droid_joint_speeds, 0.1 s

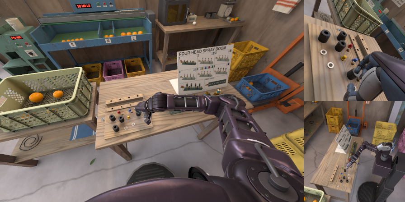R joints 61 40 -81 124 43 -64 40, 415 -5 69, 0 0 -100, 69 73 0, 15, tips 14 20 91, 14 59 92, 6 37 63, -8 33 55, -17 33 50. Torso joints 661. Base. Head -9 52. Camera 125 -14 567, 61 -10 -79, -16 -99 0

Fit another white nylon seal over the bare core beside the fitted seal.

[0.02, -0.52, -0.24, -0.25, -0.25, -0.09, 0.26, 0.81, 0.000, 0.000, 0.000, 0.000, 0.000, 0.000, 0.000, 0.000, 0.000, 0.000, 0.000, 0.000, 0.000, 0.000, 0.000, -0.001, 0.000, 0.000, 0.00, 0.00, 0.00]
